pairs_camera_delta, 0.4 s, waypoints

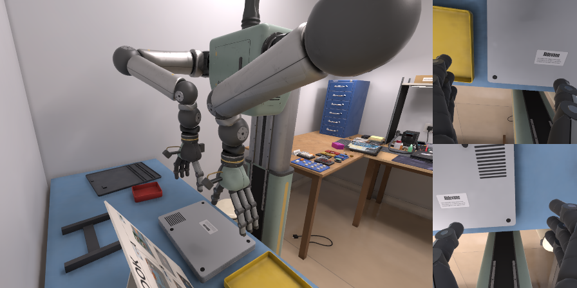R -95 132 733, -3 96 29, -61 -24 76, 110, tips 0 -65 145, 23 63 146, 0 63 147, -23 63 147. L 39 192 564, -2 96 28, -60 -23 76, 126, tips 0 75 145, 23 -74 147, 0 -74 147, -23 -74 147. Base. Camera 482, 3 -96 -28

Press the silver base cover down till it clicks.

done
